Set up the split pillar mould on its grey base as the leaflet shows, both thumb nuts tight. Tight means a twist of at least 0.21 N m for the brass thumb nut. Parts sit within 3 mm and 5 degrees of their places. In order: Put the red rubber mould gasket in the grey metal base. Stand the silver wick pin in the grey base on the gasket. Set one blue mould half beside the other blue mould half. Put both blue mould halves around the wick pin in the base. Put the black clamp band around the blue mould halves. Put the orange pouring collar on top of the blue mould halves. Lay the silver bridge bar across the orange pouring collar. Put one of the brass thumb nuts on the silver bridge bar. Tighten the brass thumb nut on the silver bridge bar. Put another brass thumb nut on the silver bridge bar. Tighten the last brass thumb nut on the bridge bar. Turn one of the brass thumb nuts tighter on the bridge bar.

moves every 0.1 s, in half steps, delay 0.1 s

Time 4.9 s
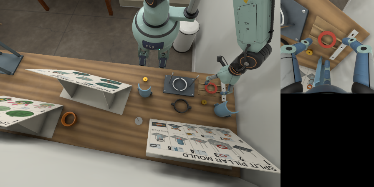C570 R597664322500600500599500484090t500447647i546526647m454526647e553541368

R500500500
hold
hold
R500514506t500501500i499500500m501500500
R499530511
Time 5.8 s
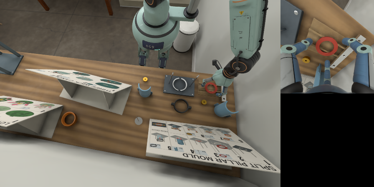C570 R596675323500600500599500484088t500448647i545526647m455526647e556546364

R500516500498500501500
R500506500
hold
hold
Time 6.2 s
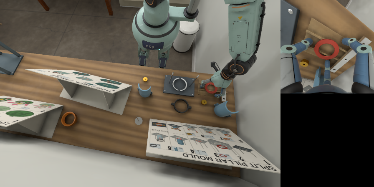C570 R597678323500600500599500484088t500448647i545526647m455526647e557548363

Rt500512500i490494500m510494500
hold
Rt500512500i490494500m510494500
hold
Rt500500499i495497500m499500500
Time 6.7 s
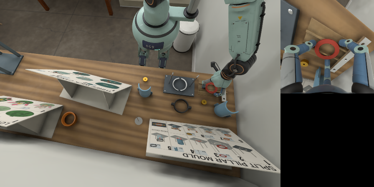C570 R597678323500600500599500484068t500459647i537521647m463522647e557548363

Rt500502499i498499499m501498499
Rt500506499i494497499m506496499
Rt500510498i491495497m512493497
R500492500
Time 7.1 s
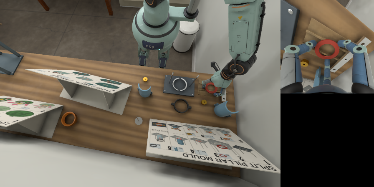C570 R597678323500600500599500484066t500460646i534520647m463521647e557548363

R500476500
R494454506500504500500m509494498
R482432514500510500500t500506499m507495499
R471416522502516499500
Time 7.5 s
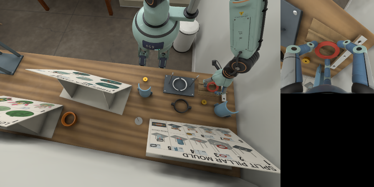C570 R596673324500600499599500483059t500463646i532519646m467520646e555545365

R464408524502520499500
R461406523501522502500
R458406520501524502500
R450410514503524501500
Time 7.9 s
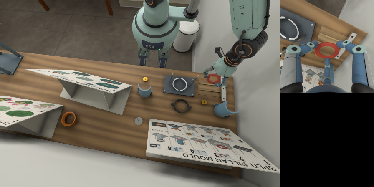C570 R589654328500600499595500469057t500464646i531518646m468519646e545531375

R437418508503524501500
R424434499503524501500
R410456493500524500500
R401478488500522500500i495496499
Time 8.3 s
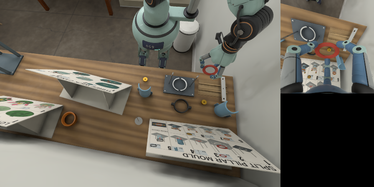C570 R576636330500600500588500453057t500464646i531518646m468519646e533522386

R395494488501522502500
R413522490501520502500
R444552495501514502500
R472574497
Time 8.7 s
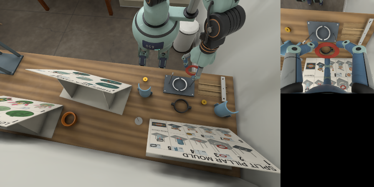C570 R555635328501600500579499439057t500464646i531518646m468519646e524519390

R491582497
R497584499
R500584500
R500572500
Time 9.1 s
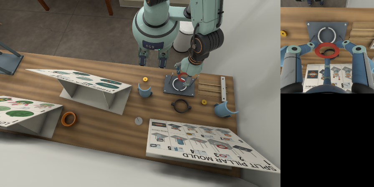C570 R551652327500600501578500437057t500464646i531518646m468519646e527524380

R500556500
R500532500
R501514502
hold
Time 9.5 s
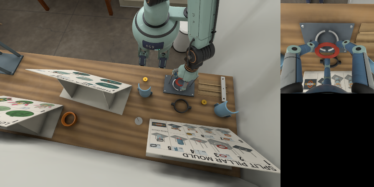C570 R551664327500600500578500437057t500464646i531518646m468519646e530530371

hold
hold
hold
R499516503
R498532507500502500500
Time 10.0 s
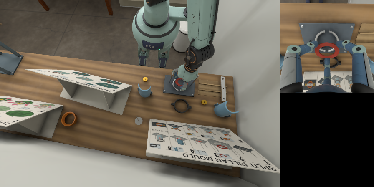C570 R551665327500600500578500437057t500464646i531518646m468519646e530530371

R499536504
R499530503
R498518501
R500506500
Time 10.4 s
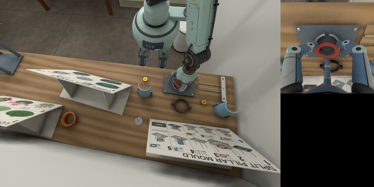C570 R551672328500600500577500436057t500464646i531518646m468519646e532533367

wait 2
Rt500504499i497497499m504497499
Rt500501500i499499500m501499500
Rt500499500i501501500m499501500
Rt500497500i503502500m497502500
Rt500495500i504502500m496502500
Rt500490500i508505500m492504500
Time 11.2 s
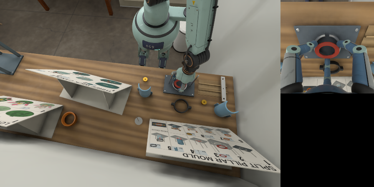C570 R551672328500600500577500436061t500462646i533519646m467520646e532534367

Rt500493500m494503500
hold
hold
hold
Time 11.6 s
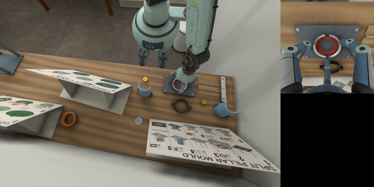C570 R551672328500600500577500436077t500454646i540523646m460523646e532534367

hold
Ri500500501
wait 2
R500482500t500512500i490494500m510494500
R500462500
R501436502t500512500i489494499m510494500
R501416502t500512500i489494500m510494500
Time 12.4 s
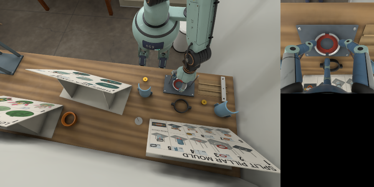C570 R551668328500600500577500436062t500462646i535520647m466520646e531531369

R500402500t500511500i490494500m510494500
R497396499t500510500i490494500m510494500
R494396496t500502499i496498499m503498499
R486404488t500506498i492496497m507496497
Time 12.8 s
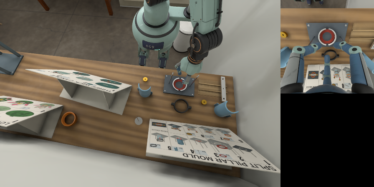C570 R551648328500600500577500436036t500475646i523513647m477513646e526522383

R459428465t500501500i499499500m501499500
R435454443t500504500i495497499m505497499
R422472433t500505499i494496498m506496498
R421478431t500499500i500500501m500500501
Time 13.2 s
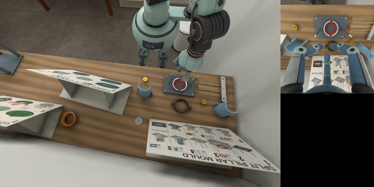C570 R543632321500600500577500437028t500478646i519511646m481511645e521519389

R421482431500500500500t500502499i497498499m503499499
R419486432t500497501i504502502m497502502
R419490432t500498501
R419496432m497502502
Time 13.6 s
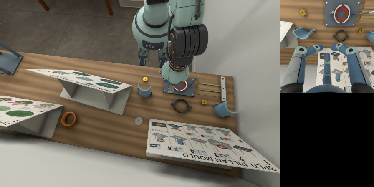C570 R525627306501600501577500437022t500480645i516509645m484509645e517522381

R418502430t500499501
R419506432
R419510432
R422516433
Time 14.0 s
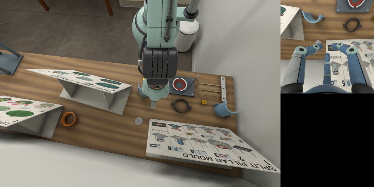C570 R508627291501600501577500437028t500478646i519510646m481511647e511530370

R427522435
R435528443
R459534465
R483534487
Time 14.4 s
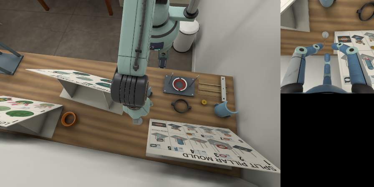C570 R492632277501600501577500437028t500478647i519511646m481511647e505541358

R497522497
hold
hold
hold
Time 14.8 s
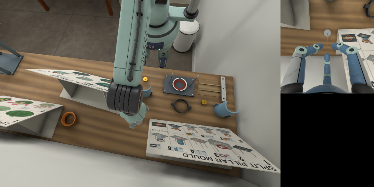C570 R490637275501600500577500437028t500478647i519511646m481511647e504544355

hold
R500514500
R501532497
R501552496
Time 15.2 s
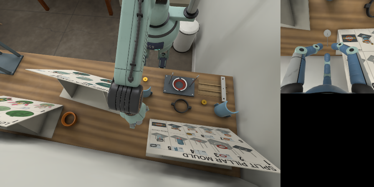C570 R490639275500600500577500437028t500478647i519511646m481511647e504544355

R501564496
R501566497
R500560500498500501500
R500546500
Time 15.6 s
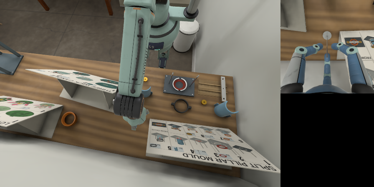C570 R490652274500600500577500437028t500478647i519510646m481511647e503549351

R500532500
R500516500
hold
hold
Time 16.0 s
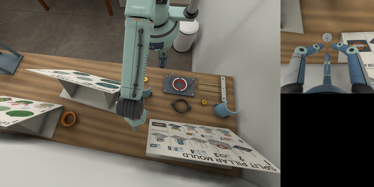C570 R490658274500600500577500437028t500478647i519510646m481511647e503552349

Rt500505500i496498500m504497500
R500500500
Rt500505500m505497500
Rt500505500i496498500m505497500
Rt500505500i496498500m505497500
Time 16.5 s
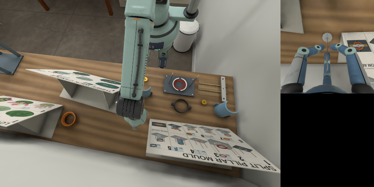C570 R490658274500600500577500437018t500483647i515509646m485508647e503552349

Rt500505500i496498500m505497500
Rt500505500i496498500m505497500
Rt500505500i496498500m505497500
Rt500505500i496498500m505497500
